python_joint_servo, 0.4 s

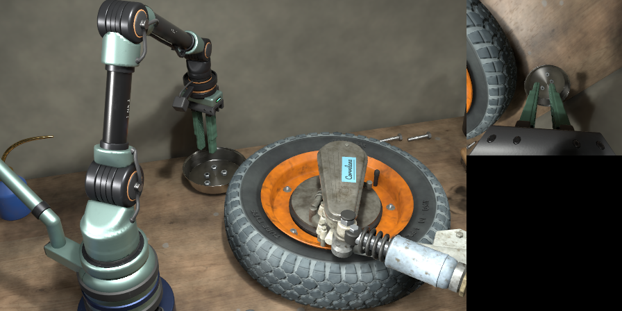R joints -14 18 110 51 12, 384 98 129, 1 0 -100, -4 100 0, 19. Camera -546 -686 971, 64 49 -58, 58 -82 -6
arm.servo_j([-0.249, 0.319, 1.928, 0.884, 0.209])
arm.gripper.move(0.019)

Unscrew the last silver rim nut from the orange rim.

arm.servo_j([-0.006, 0.103, 2.068, 0.969, 0.099])
